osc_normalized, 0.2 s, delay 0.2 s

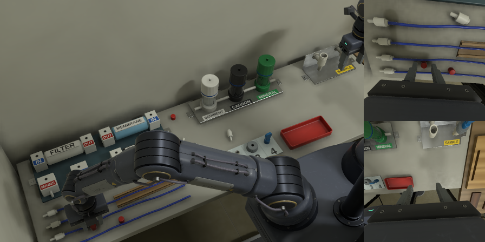R 372 -271 224, 0 0 -100, 0 -100 0, 60. L 283 654 29, 0 0 -100, 0 -100 0, 36. Base. Camera -337 638 1281, 55 -24 -80, -41 -91 0

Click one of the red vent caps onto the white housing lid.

[-0.002, -0.002, 0.000, 0.000, 0.000, 0.000, -0.10, -0.002, 0.001, -0.005, 0.000, 0.000, 0.000, 0.99, 0.000, 0.000, 0.000]
